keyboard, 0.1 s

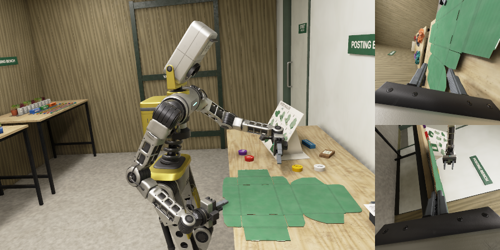R 108 666 1168, 78 -1 62, 3 -100 -5, 3. L 414 573 1410, -21 35 -91, 4 94 35, 50. Base. Camera 1476, -2 25 97, 100 8 0

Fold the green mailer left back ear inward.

R> r5 s1 i2 j1 x3 L> f3 s2 i1 z5
